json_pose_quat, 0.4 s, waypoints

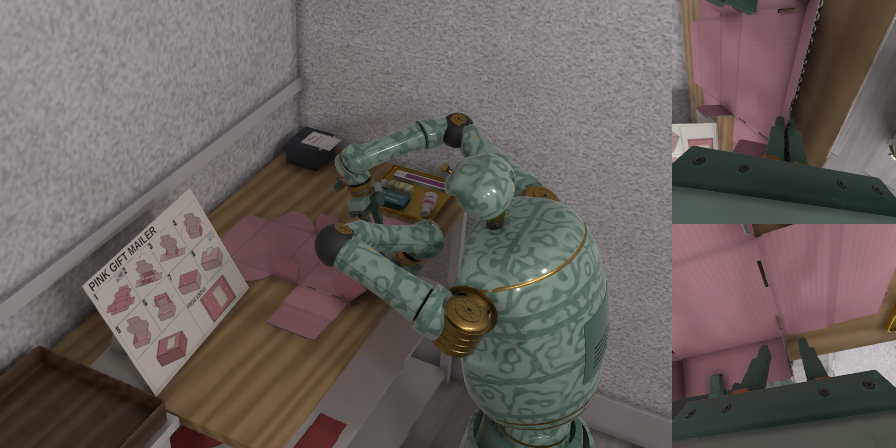R 527 -170 868, -35 0 -94, 0 -100 1, 39. L 456 -26 845, 62 -1 -78, -78 1 -62, 3. Base. Camera -322 1626 2276, 39 -72 -57, -88 -48 1
{"right": {"position": [0.527, -0.170, 0.868], "rotation": [0.002, 0.984, -0.003, -0.177], "gripper": 0.039}, "left": {"position": [0.456, -0.026, 0.845], "rotation": [0.229, -0.665, 0.671, -0.235], "gripper": 0.003}, "base": [0.000, 0.000, 0.000]}

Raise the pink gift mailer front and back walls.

{"right": {"position": [0.613, -0.170, 0.858], "rotation": [0.002, 0.994, -0.003, -0.107]}, "left": {"position": [0.479, -0.025, 0.849], "rotation": [0.070, -0.700, 0.707, -0.076], "gripper": 0.000}, "base": [0.000, 0.000, 0.001]}
